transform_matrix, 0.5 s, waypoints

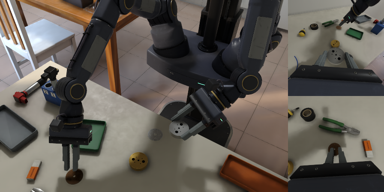R 742 -131 35, 52 26 -81, 45 -89 0, 14. L 511 103 113, 63 -52 -57, -64 -77 0, 57. Camera 968 245 694, -62 -36 -70, -51 86 0
right matrix: 0.724 0.449 0.523 0.742 0.365 -0.894 0.261 -0.131 0.585 0.002 -0.811 0.035; gripper: 0.014
left matrix: 0.440 -0.642 0.629 0.511 -0.370 -0.767 -0.524 0.103 0.818 -0.003 -0.575 0.113; gripper: 0.057

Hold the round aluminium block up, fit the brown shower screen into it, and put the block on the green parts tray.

right matrix: 0.723 0.448 0.526 0.755 0.364 -0.894 0.261 -0.124 0.587 0.003 -0.810 0.014
left matrix: 0.439 -0.640 0.630 0.511 -0.369 -0.768 -0.523 0.103 0.819 -0.003 -0.574 0.113; gripper: 0.047
